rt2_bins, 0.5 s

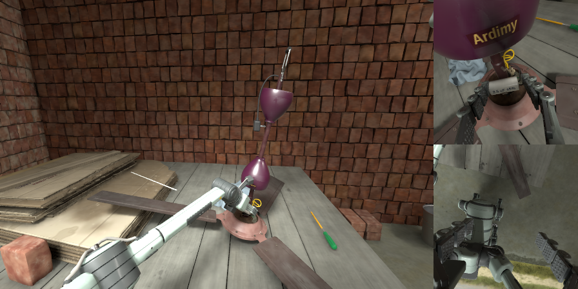R 356 -215 615, 0 0 -100, 0 -100 0, 116. L 870 -14 139, 70 -29 -65, -51 -85 -16, 64. Camera 161 12 554, 97 12 -22, 13 -99 0

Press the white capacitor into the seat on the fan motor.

0 128 128 128 128 128 128 0 127 129 125 128 128 128 135
